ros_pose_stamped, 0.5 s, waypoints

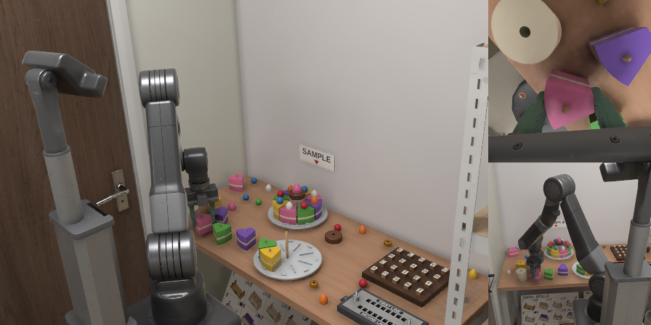R 379 312 51, 0 0 -100, 88 -47 0, 53. Base. Camera -555 -1050 999, 58 70 -41, 75 -66 -7
pose: {position: {x: 0.3792, y: 0.3117, z: 0.0505}, orientation: {x: 0.857, y: 0.516, z: -0.001, w: 0.001}}
gripper: {position: 0.0533}
base: {forward: 0.0000, left: 0.0000, turn_left: 0.000}

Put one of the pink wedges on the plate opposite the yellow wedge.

pose: {position: {x: 0.3881, y: 0.2876, z: 0.1335}, orientation: {x: 0.950, y: 0.311, z: -0.002, w: 0.001}}
gripper: {position: 0.0434}
